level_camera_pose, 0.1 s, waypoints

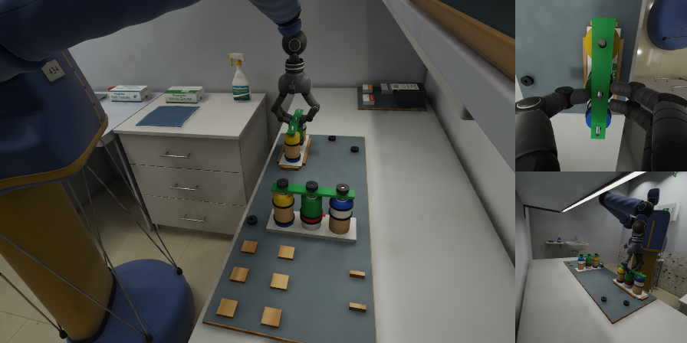R 96 462 984, 0 100 -1, -96 0 27, 28, tips 0 -28 158, 15 23 160, -15 23 160. Camera 600, -5 56 83, 100 8 0
R524616496500600499404500527028t500500500i500500500m500500500

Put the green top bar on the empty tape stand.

R524615496499600499403499526038t500496500i500506500m500505500
